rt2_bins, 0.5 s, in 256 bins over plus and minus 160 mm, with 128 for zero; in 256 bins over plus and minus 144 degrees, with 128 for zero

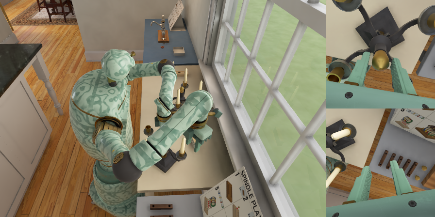R 434 -359 392, 0 0 -100, 58 -82 0, 34. L 339 -153 214, 1 0 -100, 2 -100 0, 37. Base. Camera 295 -838 1023, 4 74 -68, 100 -5 0

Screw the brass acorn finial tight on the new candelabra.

0 128 128 128 128 128 128 177 128 129 128 128 128 181 169 128 128 128
